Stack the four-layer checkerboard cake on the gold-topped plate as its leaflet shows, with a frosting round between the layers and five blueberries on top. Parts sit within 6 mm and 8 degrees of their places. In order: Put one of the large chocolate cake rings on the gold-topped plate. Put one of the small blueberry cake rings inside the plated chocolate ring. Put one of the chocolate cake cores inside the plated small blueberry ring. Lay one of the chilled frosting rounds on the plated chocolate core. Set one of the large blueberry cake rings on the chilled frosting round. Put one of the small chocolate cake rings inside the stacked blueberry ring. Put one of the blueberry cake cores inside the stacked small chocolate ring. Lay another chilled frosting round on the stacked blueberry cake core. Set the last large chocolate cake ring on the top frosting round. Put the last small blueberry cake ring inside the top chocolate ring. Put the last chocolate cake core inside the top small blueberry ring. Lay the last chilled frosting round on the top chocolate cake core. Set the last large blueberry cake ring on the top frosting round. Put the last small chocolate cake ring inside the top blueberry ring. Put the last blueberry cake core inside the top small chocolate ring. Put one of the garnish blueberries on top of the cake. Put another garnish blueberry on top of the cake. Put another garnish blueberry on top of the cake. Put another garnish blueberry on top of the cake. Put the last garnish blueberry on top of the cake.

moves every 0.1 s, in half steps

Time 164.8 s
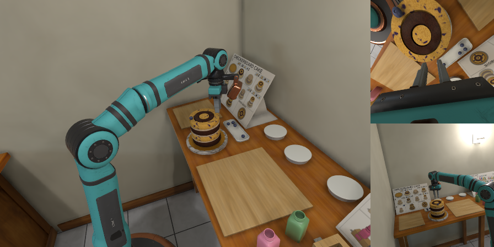C535 R519633456498600495530506595025

R603572500494492500500
R586572501494492500500
R571574500496492499500
R560580500496494501500
R552588500496494501500
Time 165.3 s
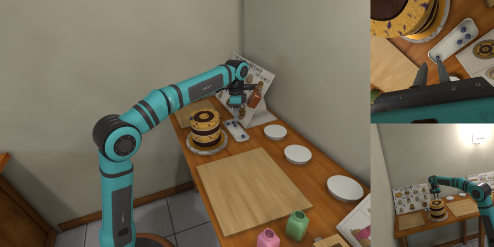C535 R538649456498600491525510596025

R541594500496494501500
R529588499
R514568499498496499500
R506546499
R500524500
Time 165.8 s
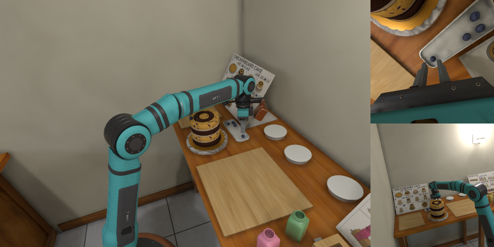C535 R545667456497599488522512597025

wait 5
R498496500
hold
hold
hold
R498506498
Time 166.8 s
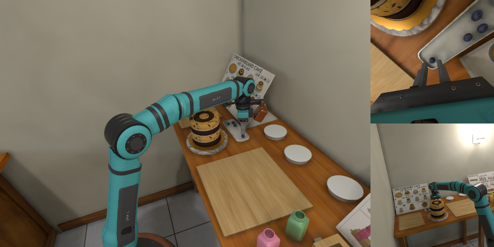C535 R545668457498599488521512597025

R498516498
R497522497
R497524497
R497520497
R498516498
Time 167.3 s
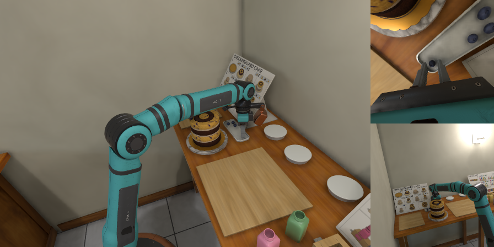C535 R544673456498599488521512597025

hold
R498502498
hold
R498498498500500500489
hold
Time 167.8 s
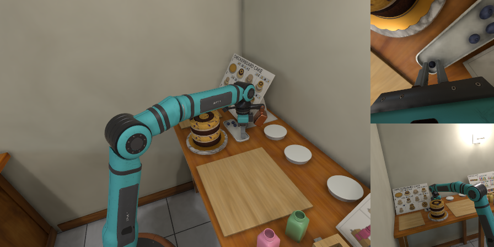C535 R544674456498599488521512597016

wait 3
R498498500500500500497
hold
hold
R498480500
R496460501
R495428503
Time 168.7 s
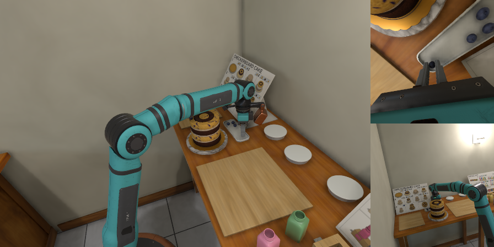C535 R544671456497599488521512597016

R489404505
R477386507
R465380510
R450382515
R437390520
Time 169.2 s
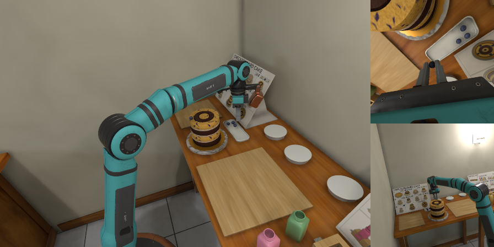C535 R538647458498599488521512597016

R420404526
R406416529
R395432534
R389448537
R384466538
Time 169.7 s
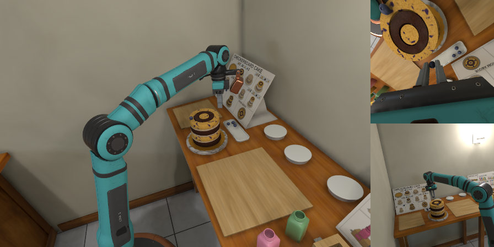C535 R518632466498599488521512597016

R382480539
R389498535
R407510531
R435522521
R462526513
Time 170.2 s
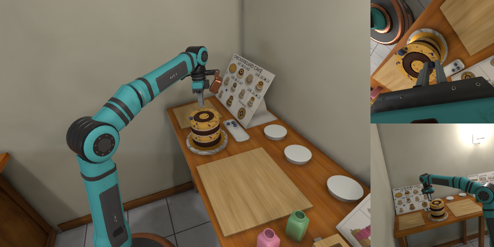C535 R498633472498599488521512597016

R482524504
R494520499
hold
R500504498502500500509
hold
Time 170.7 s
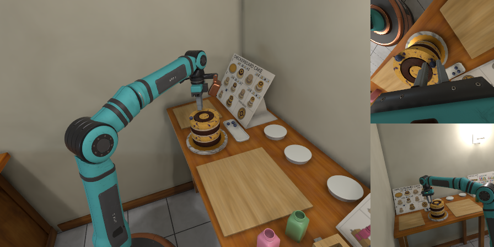C535 R496637473497599488521512597025

hold
hold
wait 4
R499498496
hold
hold
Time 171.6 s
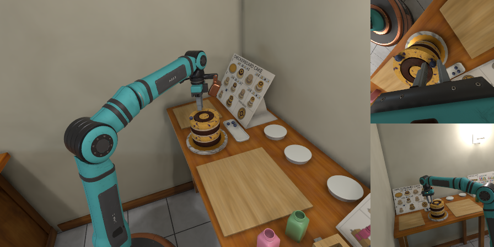C535 R496637473498599489521512597025

R500498498
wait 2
R500482498
R506466499500502500500
R531456503501508496500
R561462509504516491500
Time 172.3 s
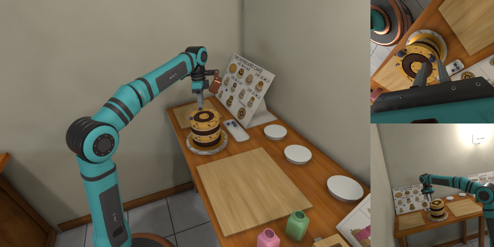C535 R499632473499599489524511596025

R592484517505522486500
R613506520506528484500
R619532520507530483500
R617554520508530480500
R604576516507530480500
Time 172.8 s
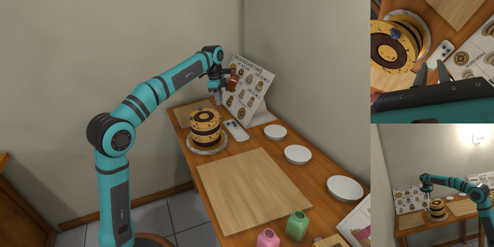C535 R523637478508599493544503590025

R591592515506530480500
R574606511508530480500
R558614508508530482500
R538610504508526483500
R522600504505520487500
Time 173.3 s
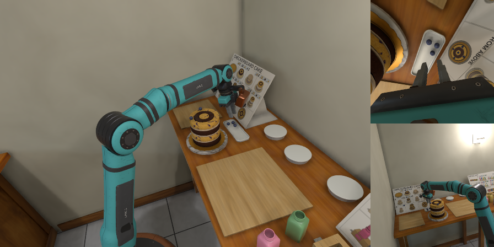C535 R537660480520598495562492578025

R511576501504514489500
R503550500
R500524500
R499508498
hold
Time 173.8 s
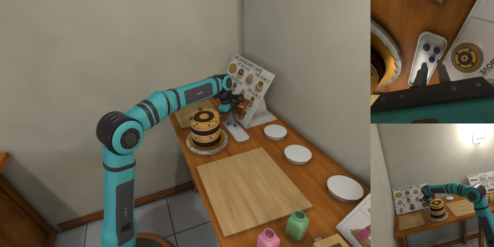C535 R539669480523597495565488575025

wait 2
R499506498
R502514499
R503520497
R504520499
R503518497
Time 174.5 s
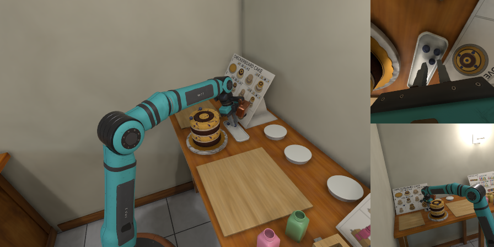C535 R539671480523597495565488575025

R502514499
R500508497
hold
hold
R500498500500502500489
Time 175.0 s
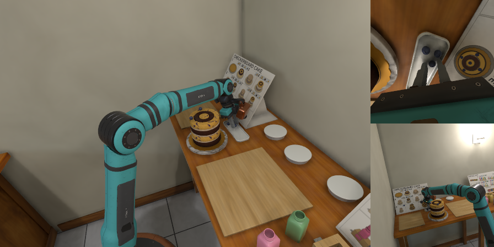C535 R540674480523597495565488575025

hold
hold
R499498499
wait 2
R496482498
R496460498
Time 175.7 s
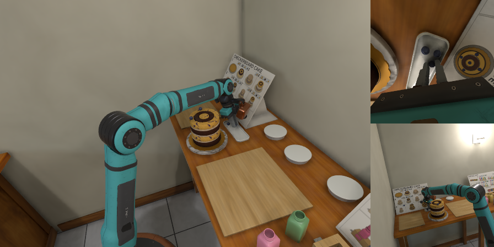C535 R540674480523597495566489574016

R492426497
R489400491
R483382483
R473378473
R461384462
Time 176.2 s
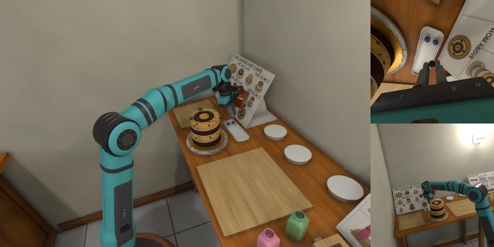C535 R537654478523597495566488574016

R451390450
R439404437
R429416429
R421432420
R414448416
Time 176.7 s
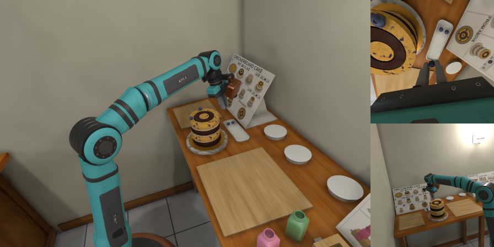C535 R524634465523597495566488574016

R413464411
R410480411
R417498416
R428512428
R449524449
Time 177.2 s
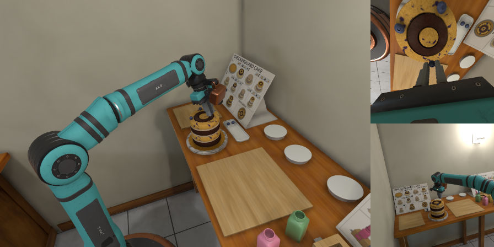C535 R506631447523597495566488574016

R471528470
R487526488
R495520494
R497512497
R499504499500500500509
